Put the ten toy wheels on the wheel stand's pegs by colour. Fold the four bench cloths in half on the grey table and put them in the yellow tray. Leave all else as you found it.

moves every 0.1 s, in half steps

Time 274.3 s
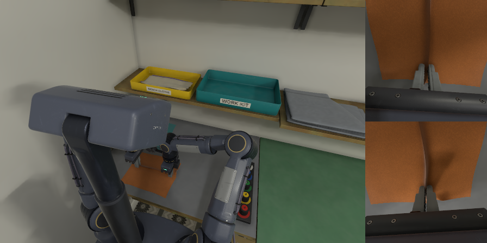C538 R486703396500600500533500594002e550614362 L441703411501600500468501405003e419587361

hold
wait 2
R502496499 L498496494
R502488499 L498488494
R501476497 L498478496
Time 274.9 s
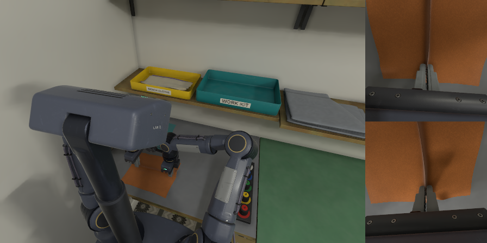C538 R486702396500600500533500594002e550614361 L441702411501600500468500405003e418587360

R500468496 L499468498
R500460496 L498460496
R503456497498498501500 L498454496
R502454495 L498452496
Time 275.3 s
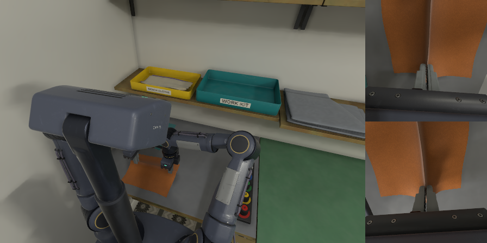C538 R486694396500600500532500595002e550611358 L441694410501600500468500405003e413586355

R502454495 L497452497499500503500
R500454496 L497454497
R500454496 L498454496
R500454494 L498454494
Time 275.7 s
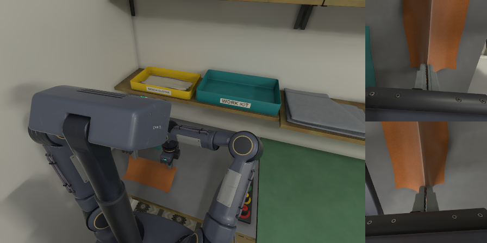C538 R486684395499600500532500595002e551607354 L440684410500600500468500405003e408586350

R501452493e502490488 L498452494
R502454490e503490486 L501454491500500500500
R508456488e504488483 L504456488
R513462479 L511464480
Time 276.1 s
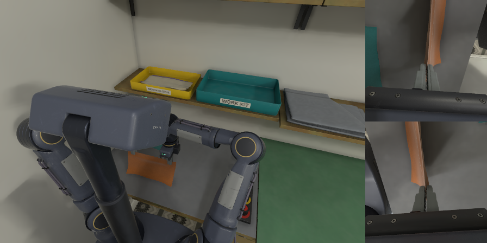C538 R486674393499600500532500595002e551605351 L441674408500600500468500405003e403587345

R521470474 L520470474
R527478467 L525478468
R529484466 L528484464
R530488463 L530488463
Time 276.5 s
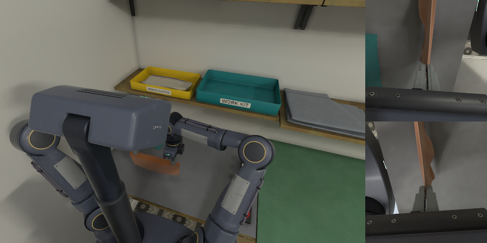C538 R491669388499600500532500595002e555601343 L446669402500600500468500405003e400587343

R532490463 L530490463
R530492463 L530492463
R530492463 L530492463
R532494463 L530494463498500501500
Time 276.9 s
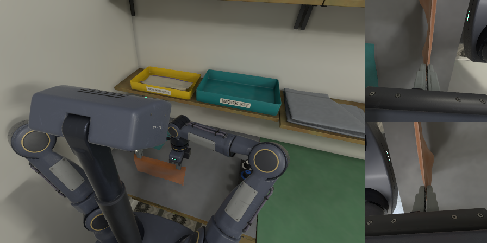C538 R498667380499600500532500595002e559597333 L452667395500600500468500405003e398588342

R530496463497500499500 L529498462496500502500
R530500463494500500500e515494459 L529502462496500502500
R530502463e515496457 L530504463496500502500
R529502466496500502500 L528504464494500502500
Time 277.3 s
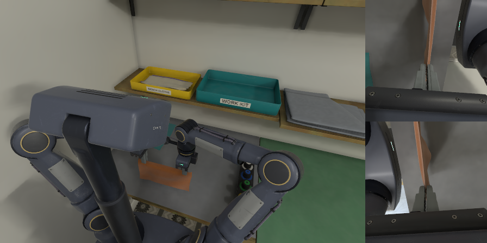C538 R504667373499600497532503595002e562595322 L459667388499600497468497405003e400587343

R524502468496500502500 L524502468
R517502478496500500500 L517502478496500502500
R511502485 L511504485
R505500491 L505502491
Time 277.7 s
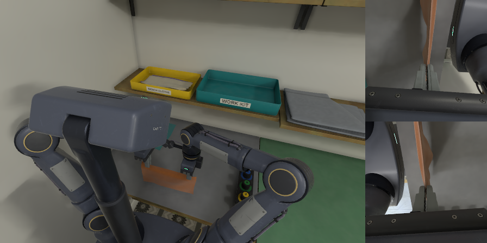C538 R508668368498600495532505595002e562594316 L463668383498600495468494405003e402587344

hold
hold
hold
L499500498
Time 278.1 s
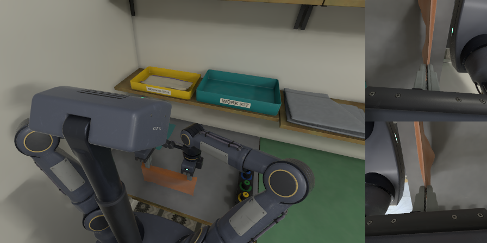C538 R508668368498600495532505595002e562594315 L463668382498600495468494405003e402587343

hold
hold
hold
hold
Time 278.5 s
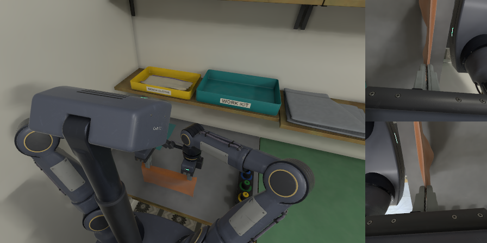C538 R508668368498600495532505595002e562594315 L463668382498600495468494405003e402587344

hold
L497500499
hold
hold
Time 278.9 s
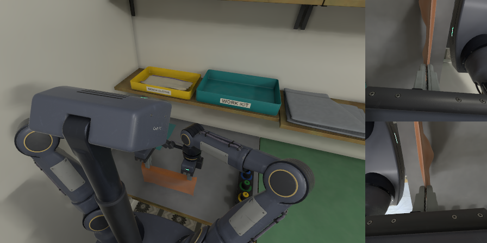C538 R508668368498600495532505595002e562594315 L463668383498600495468494405003e402587343

hold
hold
hold
hold
